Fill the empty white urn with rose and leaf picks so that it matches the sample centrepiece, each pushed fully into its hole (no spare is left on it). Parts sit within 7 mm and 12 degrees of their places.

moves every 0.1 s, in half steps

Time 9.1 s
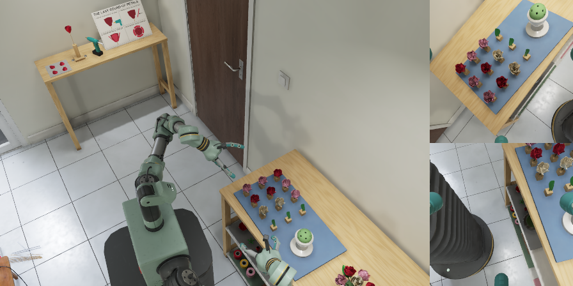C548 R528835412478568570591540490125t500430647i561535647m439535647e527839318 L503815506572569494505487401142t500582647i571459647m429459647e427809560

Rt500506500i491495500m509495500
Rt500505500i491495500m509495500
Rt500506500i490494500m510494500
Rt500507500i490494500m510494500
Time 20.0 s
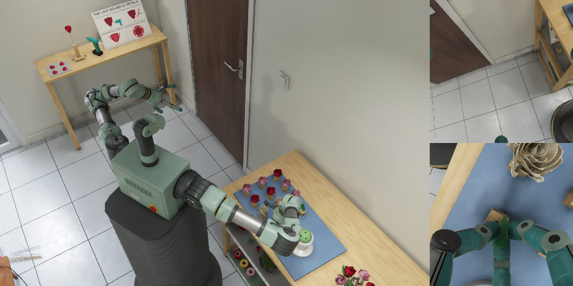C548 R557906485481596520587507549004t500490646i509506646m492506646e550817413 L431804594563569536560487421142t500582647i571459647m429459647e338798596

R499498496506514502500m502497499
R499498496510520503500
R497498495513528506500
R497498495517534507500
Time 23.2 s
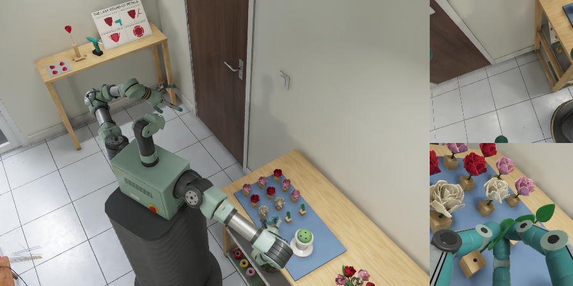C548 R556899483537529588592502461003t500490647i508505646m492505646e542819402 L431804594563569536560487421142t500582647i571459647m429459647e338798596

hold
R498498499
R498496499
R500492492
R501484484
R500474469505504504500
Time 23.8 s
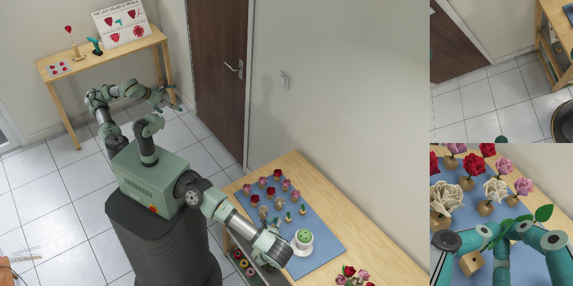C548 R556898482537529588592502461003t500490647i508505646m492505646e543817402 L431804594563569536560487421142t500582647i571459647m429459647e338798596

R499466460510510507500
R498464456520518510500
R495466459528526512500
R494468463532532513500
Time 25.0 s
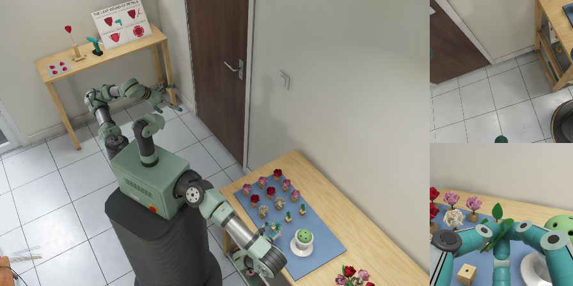C548 R556884465573505568560543433003t500490647i508505646m492505646e535822395 L431804594563569536560487421142t500582647i571459647m429459647e338798596

R491480464530544511500
R493486465530544511500
R493490465531544509500
R497498466529544506500t500506497m500496498
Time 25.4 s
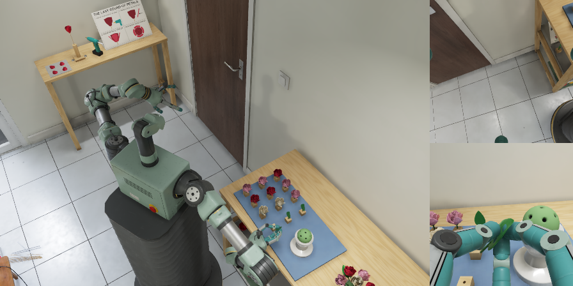C548 R555882460587501550541558429003t500490647i508505646m492505646e527829390 L431804594563569536560487421142t500582647i571459647m429459647e338798596

R499502468529544506500
R500508471530544504500
R501510473531544502500
R503514476531544502500
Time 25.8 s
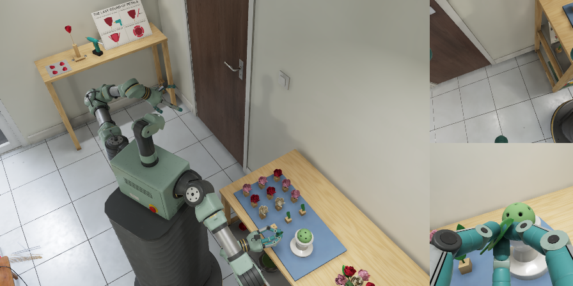C548 R556883454596497528522570432003t500490647i508505646m492505645e515840386 L431804594563569536560487421142t500582647i571459647m429459647e338798596

R505514481531544500500e430580511
R505516483531542500500
R506516485532542499500
R506516485532542499500
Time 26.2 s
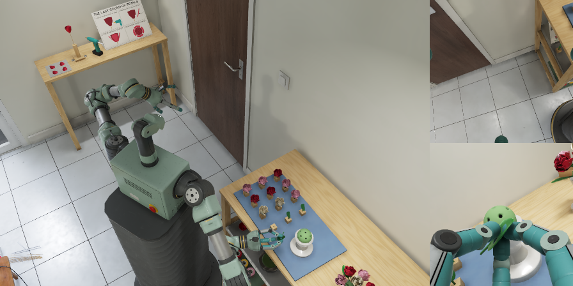C548 R557885451600494504507581441003t500490647i508505646m492505645e504852389 L431804594563569536560487421142t500582647i571459647m429459647e338798596

R506516487532542497500
R506516487532542497500
R507516490532542497500
R507516491533542495500
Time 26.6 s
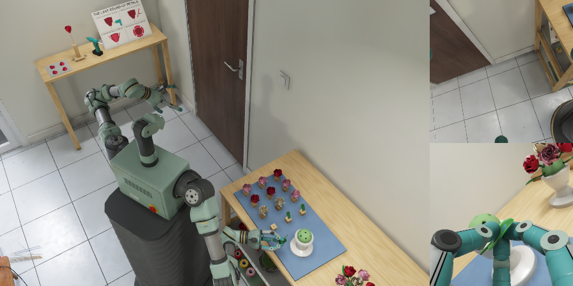C548 R558888449598494481497590456003t500490647i508505646m492505645e494865396 L431804594563569536560487421142t500582647i571459647m429459647e338798596

R508516492533540495500
R508514492535540493500
R508512492535540493500
R508512494535540493500
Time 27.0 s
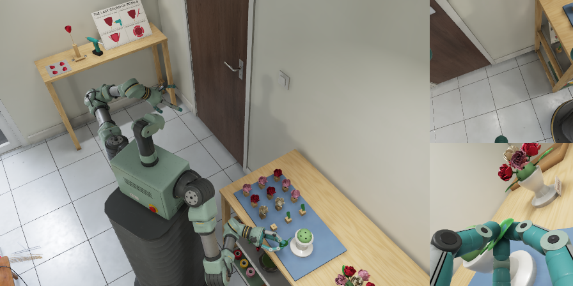C548 R559891447591496459492596474003t500490647i508505646m492505645e486875406 L431804594563569536560487421142t500582647i571459647m429459647e338798596

R508512494533538493500
R507510496531534494500
R507508496526528495500
R507506498520520495500
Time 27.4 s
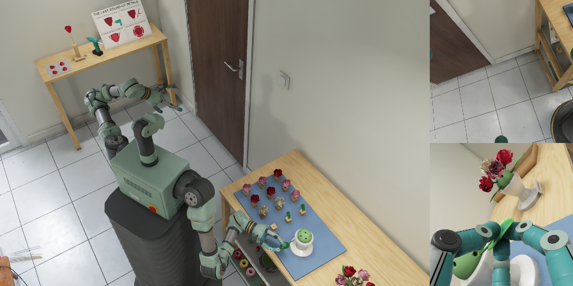C548 R560893446581502442492599492003t500490647i508505646m492505645e481882418 L431804594563569536560487421142t500582647i571459647m429459647e338798596

R505504497514514496500
hold
hold
hold
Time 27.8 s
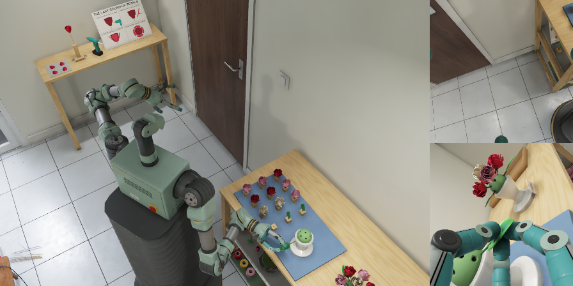C548 R561893446578504437494600499003t500490647i508505646m492505645e480884422 L431804594563569536560487421142t500582647i571459647m429459647e338798596

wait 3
R503500497
hold
hold
Rm500497500
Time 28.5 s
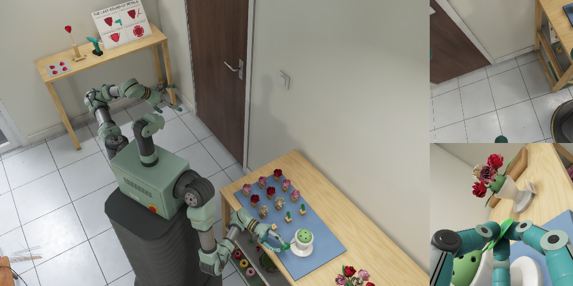C548 R561894446578504437494600499003t500490647i508505646m492505645e481884422 L431804594563569536560487421142t500582647i571459647m429459647e338798596

hold
hold
R502496501
R505496504
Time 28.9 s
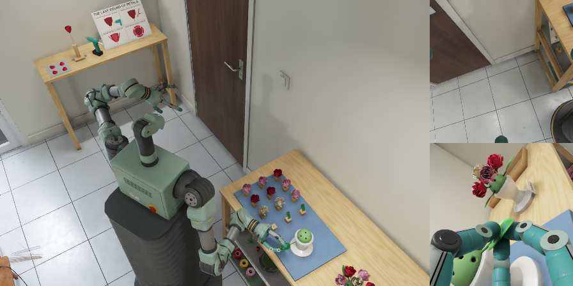C548 R561894446578504437494600499003t500490647i508505646m492505646e481884422 L431804594563569536560487421142t500582647i571459647m429459647e338798596

R512496508
R518496509
R523498513502500501500
R525500513
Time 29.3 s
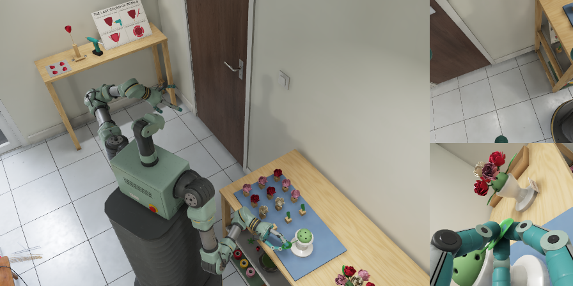C548 R564893447578504437494600499003t500490647i508505646m492505646e483884424 L431804594563569536560487421142t500582647i571459647m429459647e338798596

R526500511
R526500511e529500516
R526500511e529500516
R524500511e527500516
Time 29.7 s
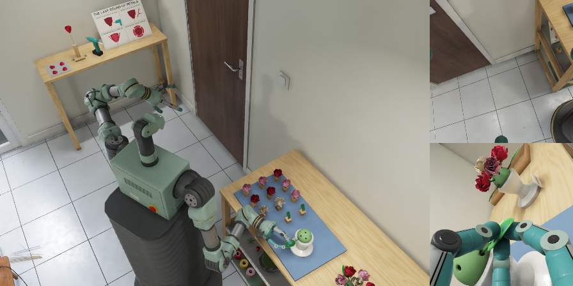C548 R568894449578504437494600499003t500490647i508505646m492505646e487884426 L431804594563569536560487421142t500582647i571459647m429459647e338798596

R520500510e520500516
R515500506t500505498i500497499e515500513
R508502502t500502500i500499500m500499500e510500509
R506504502t500499500i500501500m499500500
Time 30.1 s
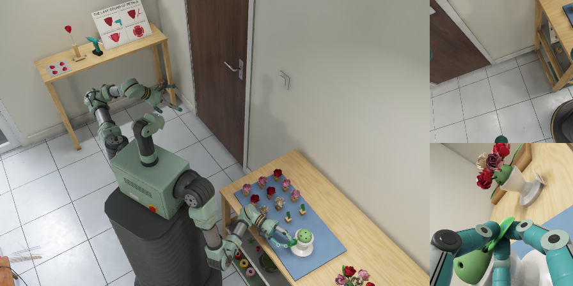C548 R570894451578504437494600499004t500490647i509505646m492505646e489884428 L431804594563569536560487421142t500582647i571459647m429459647e338798596

R502506501t500498500i501501500m497501501
R501508498t500497499i503502500m496502500
Rt500496499i504502500m495502500
Rt500489499i510505500m490505500
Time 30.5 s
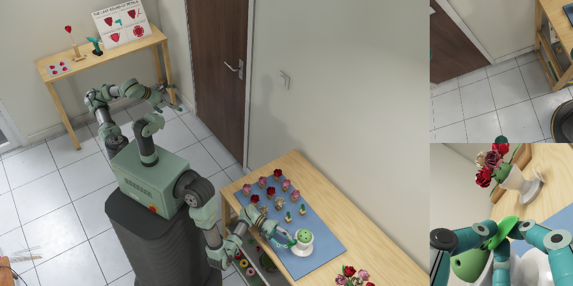C548 R571895451578504437494600499010t500486647i511507646m489507646e489884428 L431804595563569536560487421142t500582647i571459647m429459647e338798596

Rt500491500
hold
hold
hold
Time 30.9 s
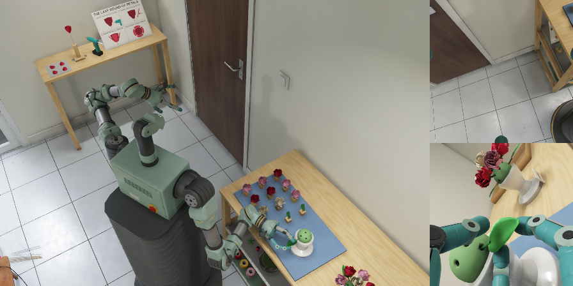C548 R571895451578504437494600499029t500477647i519512646m481511646e489884428 L431804594563569536560487421142t500582647i571459647m429459647e338798596

R493498504
R484498512
R470496525499500502500
R459496536
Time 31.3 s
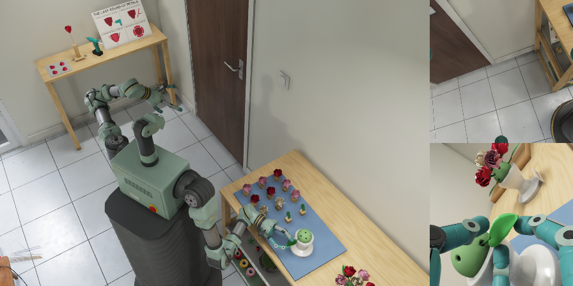C548 R569895453578505437494600499029t500477647i520512646m480511646e488885429 L431804594563569536560487421142t500582647i571459647m429459647e338798596

R457492550506504502500
R459490563514506502500
R473484567526510503500
R483482566536512504500
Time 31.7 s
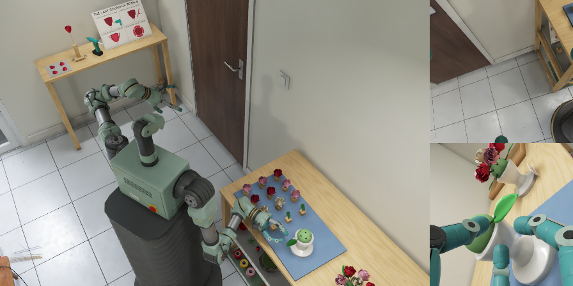C548 R562894462576509436492600505029t500477647i520512646m480511646e483888438 L431804594563569536560487421142t500582647i571459647m429459647e338798596

R493482562542516506500
R498482560546516507500
R501482556546516507500
R503480555548516507500
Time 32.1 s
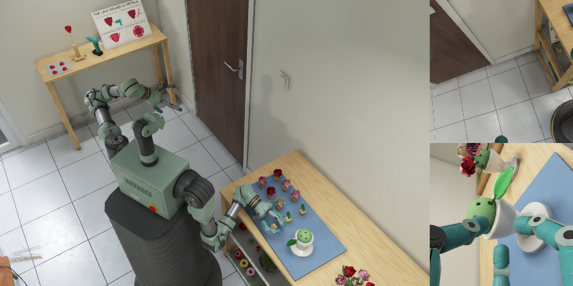C548 R561892471570527434491595529029t500477647i520512646m480511646e481890453 L431804595563569536560487421142t500582647i571459647m429459647e338798596

R505482555546516507500
R507482556547516509500
R511486557547516509500
R515490558547518509500e515480602
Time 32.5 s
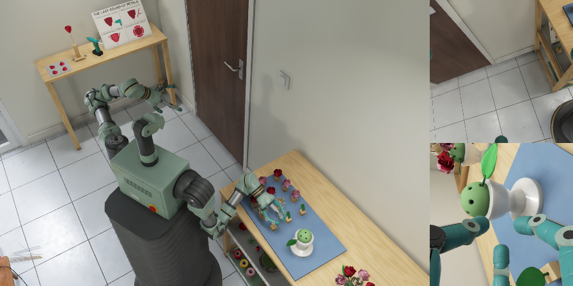C548 R562890481562547437490584553029t500477647i520512646m480511646e481889470 L431804595563569536560487421142t500582647i571459647m429459647e338798596

R519496557545520511500
R522500556543520510500
R524506555542522512500
R527512553540524511500
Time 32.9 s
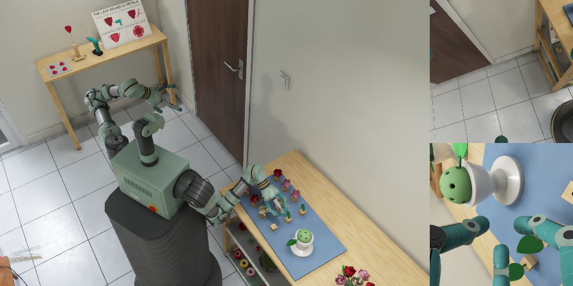C548 R565891490553564444493569572029t500477647i520512646m480511646e484884485 L431804595563569536560487421142t500582647i571459647m429459647e338798596

R530518550538528511500
R530522548536530512500
R528524539530528511500
R524522532523526508500
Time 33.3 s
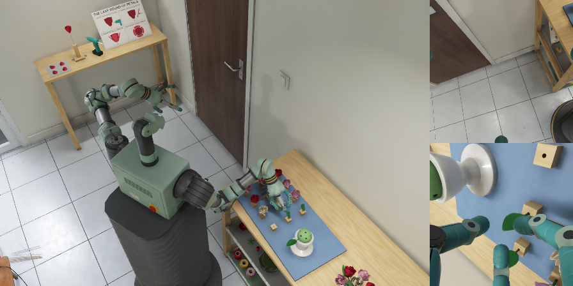C548 R569894498540577451501553585029t500477647i520512646m480511646e489878498 L431804595563569536560487421142t500582647i571459647m429459647e338798596

R517520519515520504500
R512514510512514503500
hold
R502502499504504501500
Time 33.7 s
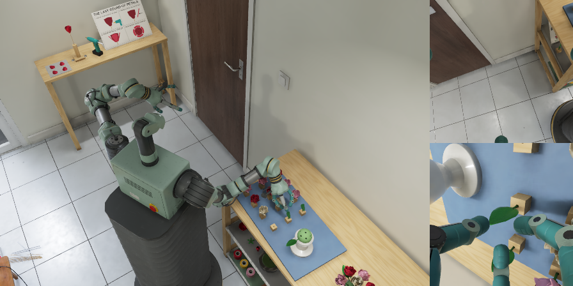C548 R571898501534581453508547588029t500477647i520512646m480511646e491875502 L431804595563569536560487421142t500582647i571459647m429459647e338798596

hold
hold
hold
R504502495
R505508491
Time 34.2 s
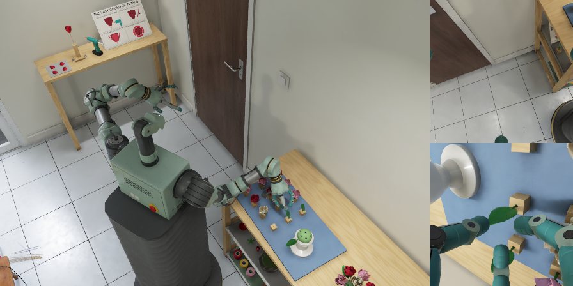C548 R571898501533582453509547588029t500477647i520512646m480511646e492874502 L431804595563569536560487421142t500582647i571459647m429459647e338798596

R511518484
R512528479
R516534473
R516536473t500505500i498498501m503498501
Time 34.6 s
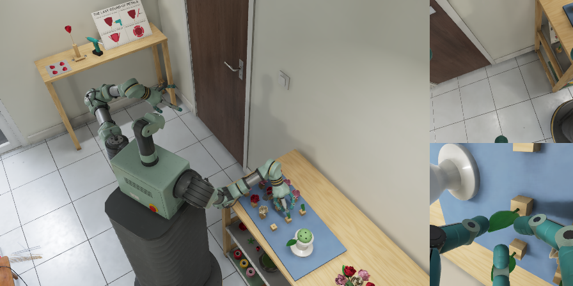C548 R573901499533582453509547588029t500477647i520512646m480511646e493876499 L431804595563569536560487421142t500582647i571459647m429459647e338798596

R515530477i497498501
R511522484t500505500m504498500
Rt500505500i495497500m505497500
Rt500505500i495497500m505497500
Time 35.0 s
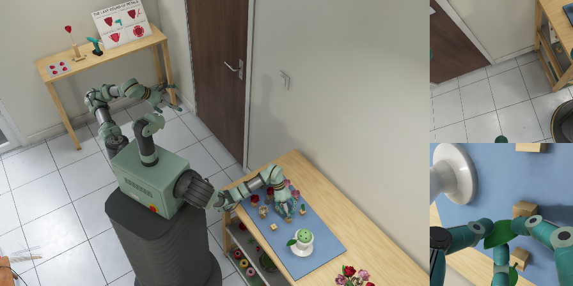C548 R575906496533582453509547588020t500483647i517510647m484509647e494877496 L431804594563569536560487421142t500582647i571459647m429459647e338798596

R502500494t500505500i495497500m505497500
Rt500505500i495497500m506497500
Rt500505500i495497500m506497500
Rt500505499i494497499m506497499
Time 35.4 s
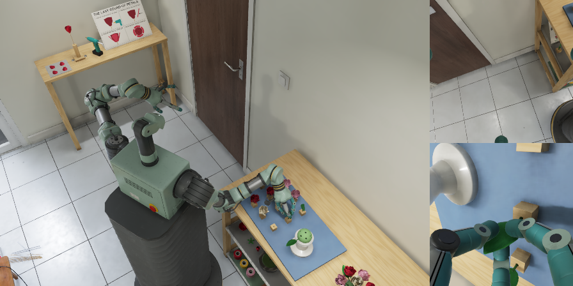C548 R575906496533582453509547588008t500489647i511506648m489506648e494877496 L431804595563569536560487421142t500582647i571459647m429459647e338798596

Rt500500499i494497499m501499499
Ri493497499
R501498498t500502499i497499498m506497497
R498490499500498500500t500506498i495498497m511495495
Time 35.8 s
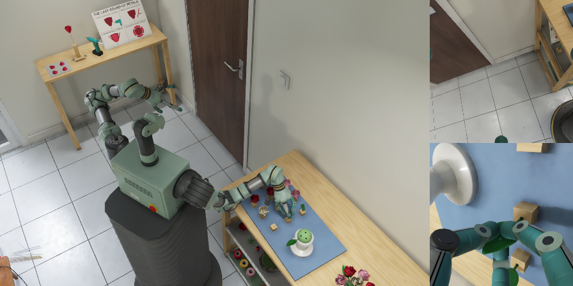C548 R575906496533582453509547588005t500489646i507503647m489506648e494877496 L431804595563569536560487421142t500582647i571459647m429459647e338798596

R498478499i495498496m510495495
R498458499
R499444498498498501500m508494496
R502446499490492506500
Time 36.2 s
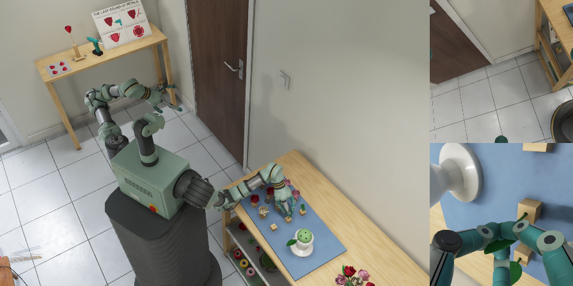C548 R575901496534582453508547588002t500492646i507503646m491506647e494876498 L431804594563569536560487421142t500582647i571459647m429459647e338798596

R504458499480486513500
R506472500472480519500
R509482498465478521500
R511488497464476523500
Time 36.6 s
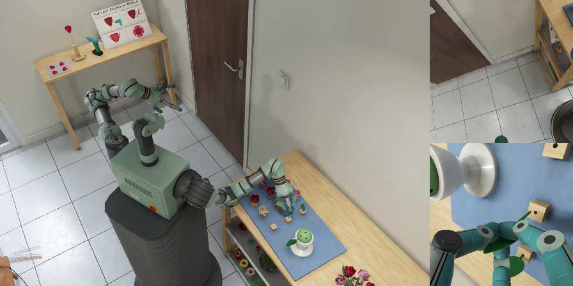C548 R576896496532578446496558581002t500491646i507503646m491506648e497874500 L431804595563569536560487421142t500582647i571459647m429459647e338798596

R511490497462474525500
R511490497461474526500
R513490497462474525500
R513492497462474525500
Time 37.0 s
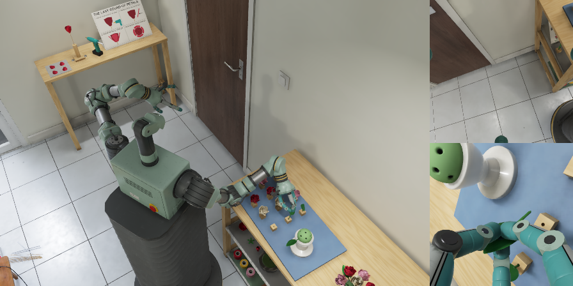C548 R577894495530569435477572566002t500491646i507503646m491506648e501873500 L431804594563569536560487421142t500582647i571459647m429459647e338798596

R513494497464474525500
R512494495464474525500
R511494497464474525500
R511494497462474525500i495500498e527496485
